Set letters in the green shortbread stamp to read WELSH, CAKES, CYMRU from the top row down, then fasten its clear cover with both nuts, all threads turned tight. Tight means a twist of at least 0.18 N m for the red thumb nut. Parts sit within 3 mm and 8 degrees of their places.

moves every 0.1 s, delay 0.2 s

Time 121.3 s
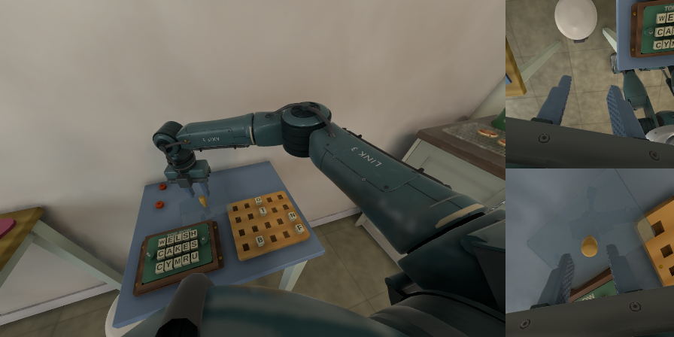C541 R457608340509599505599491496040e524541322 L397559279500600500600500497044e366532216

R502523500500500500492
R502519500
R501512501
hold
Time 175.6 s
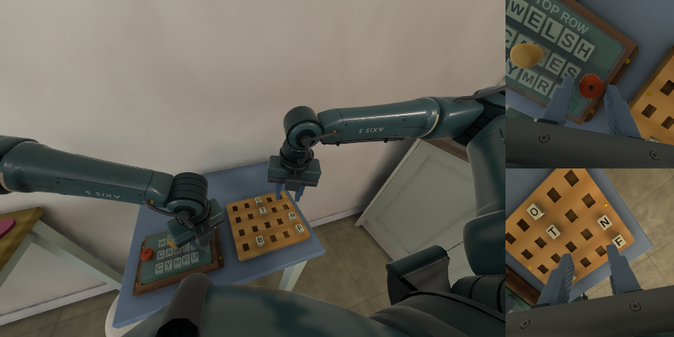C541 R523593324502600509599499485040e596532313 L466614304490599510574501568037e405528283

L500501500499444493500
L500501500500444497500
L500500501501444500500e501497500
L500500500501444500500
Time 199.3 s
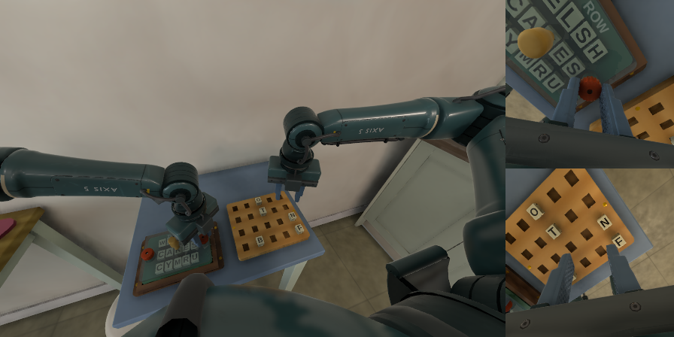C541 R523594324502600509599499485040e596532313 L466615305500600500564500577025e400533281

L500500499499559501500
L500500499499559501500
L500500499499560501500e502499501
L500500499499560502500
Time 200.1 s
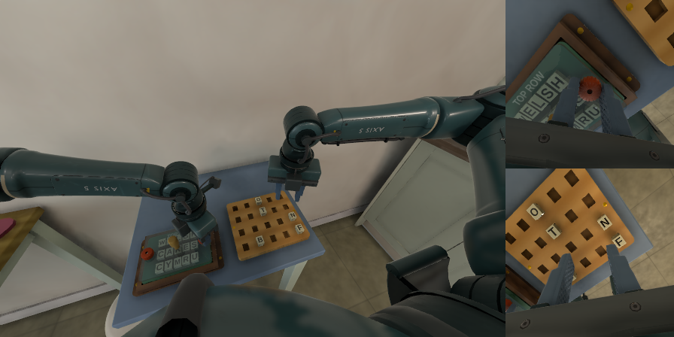C541 R523593324502600509599499485040e596532313 L466615305500600499568499426025e400533281

hold
hold
L500500499500499501511
hold
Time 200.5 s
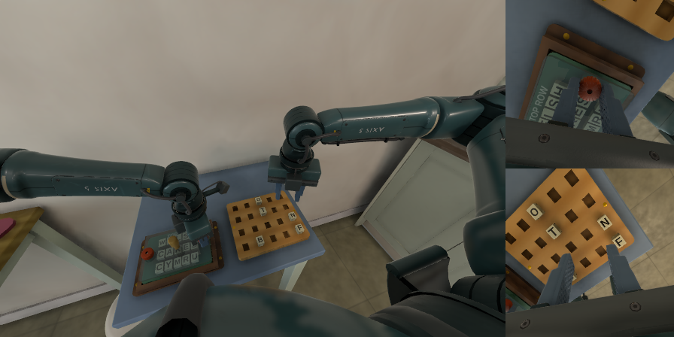C541 R523593324502600509599499485040e596532313 L466615305500600499550499413025e400534281

hold
hold
L499500501500496500500e501496500
L499500500500475500500
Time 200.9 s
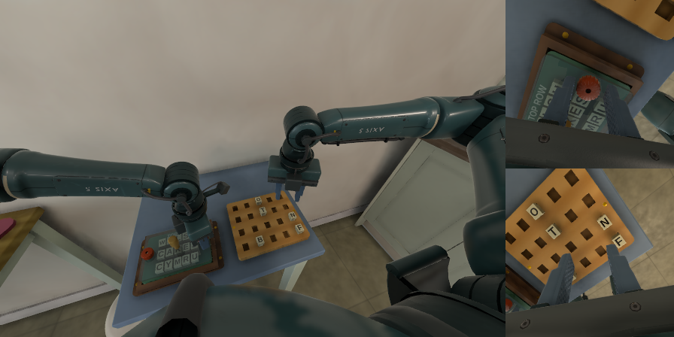C541 R523593324502600509599499485040e596532313 L466615304500600499550500414036e400534281

L500500500501453500500
L500500500501441500500
L500500500501439500500
L500500500500438500500e500497500
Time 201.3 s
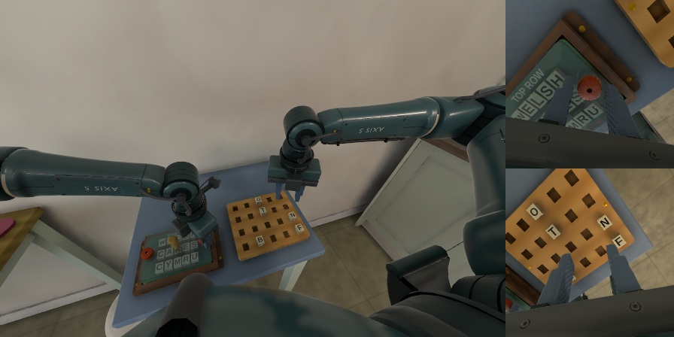C541 R523593324502600509599499485040e596532313 L466615305500600500583500444036e400533281

L500500500500438500500
L500500500501438500500
L500500500501438500500
L500500500501438500500e501497500
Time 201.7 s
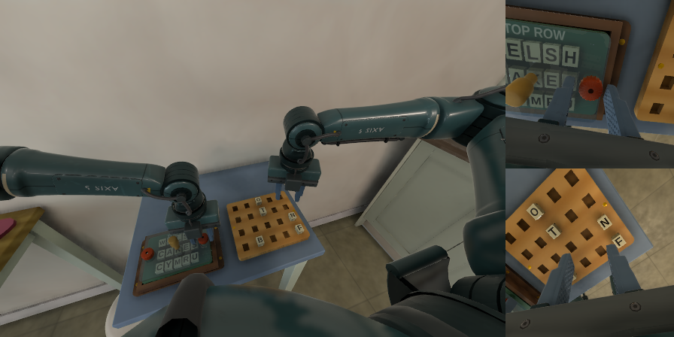C541 R523594324502600509599499485040e596532313 L466615305499600499595501530036e400533281

L500500500501438500500
L501500500501438500500
L500500500501438500500
L500500500500438500500
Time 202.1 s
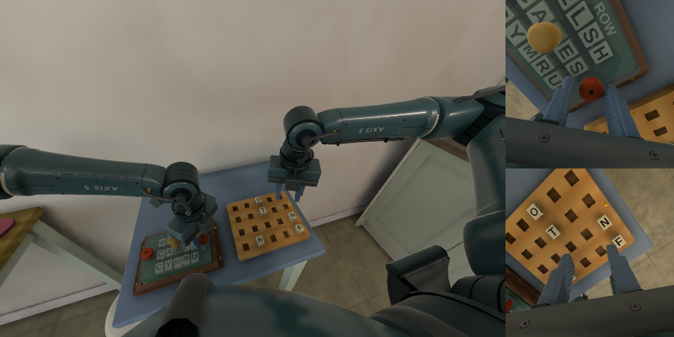C541 R523593324502600509599499485040e596532313 L466615304499600500536501593036e401532281

L500500500501438500500e500497500
L500500500501439500500
L500500500501439500500
L500500500501438500500e501497500
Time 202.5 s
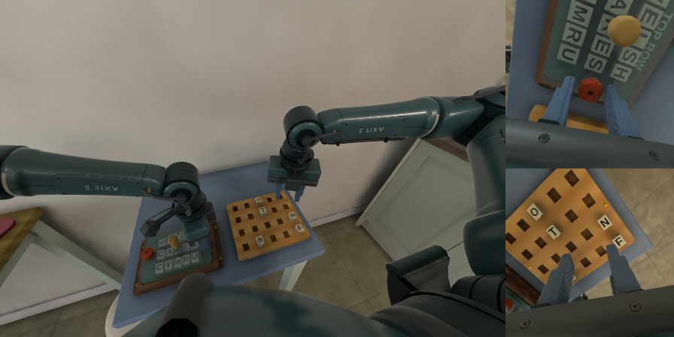C541 R523594324502600509599499485040e596532313 L466615304499600499449500586036e401532281

L500500501501438500500
L500500500501438500500
L500500500500438500500
L500500500500438500500e500497500
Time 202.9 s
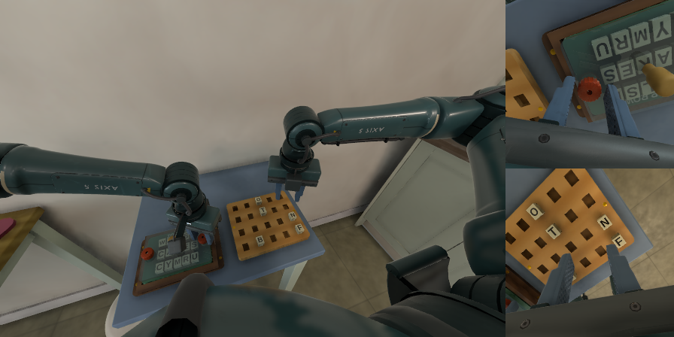C541 R523593324502600509599499485040e596532313 L466615305500600500401500514036e401531281

L500500500501438500500
L500500500501438500500
L500500500501443500464
L500500500500465500500
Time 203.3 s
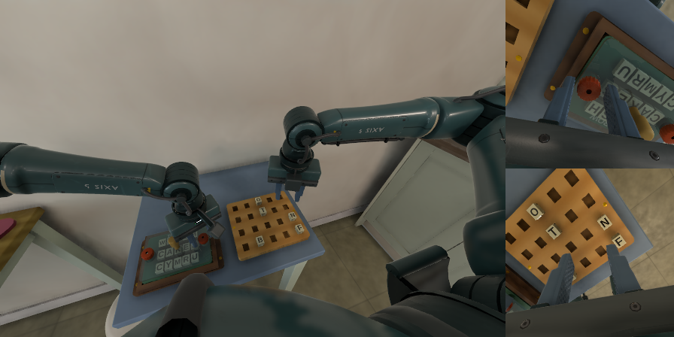C541 R523594324502600509599499485040e596532313 L466615305499600500427499431036e401531281

L500500499500491500500
L500500499499510500500
L500500499499522500500
L500500499499537500500e500499500
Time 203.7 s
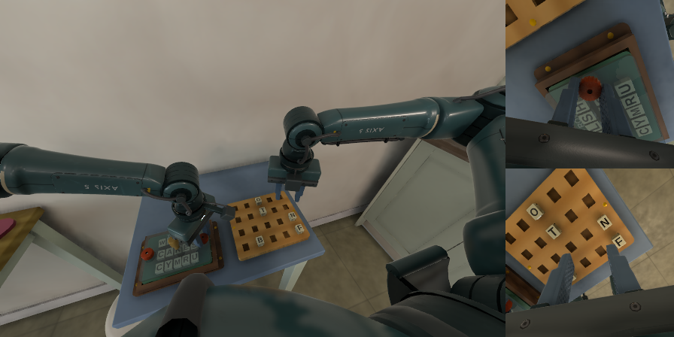C541 R523594324502600509599499485040e596532313 L466615305500600500459500409025e401531281

L500500499499550500500
L500500499499557500500
L500500499499558500500e500500500
L500500499499558501500
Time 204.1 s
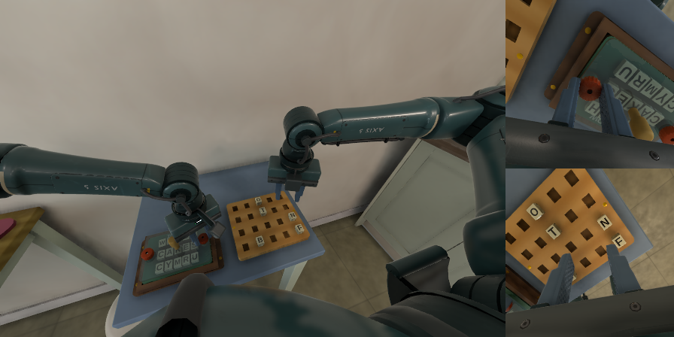C541 R523594324502600509599499485040e596532313 L466615305500600500416500446025e401531281

L500500499498558501500
L500500499498558501500
L500500499499558501500
L499500499499558501500e500499500
